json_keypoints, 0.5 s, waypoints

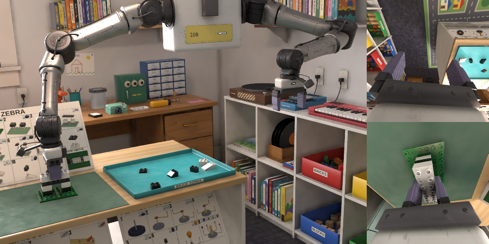R 268 -666 859, 0 0 -100, -99 -13 0, 30. L 393 192 1039, 0 0 -100, 0 -100 0, 94. Base. Camera 1779 -664 1379, -93 29 -24, 31 95 -4
{"right": {"points": [267.4, -665.8, 979.1, 292.5, -662.7, 859.1, 242.5, -669.2, 859.1]}, "left": {"points": [392.9, 191.7, 1159.4, 392.8, 134.7, 1039.4, 392.8, 248.7, 1039.4]}, "base": [0.0, 0.0, 0.000]}

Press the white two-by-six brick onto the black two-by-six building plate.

{"right": {"points": [267.6, -664.2, 968.4, 278.3, -663.0, 848.4, 257.0, -665.7, 848.4]}}
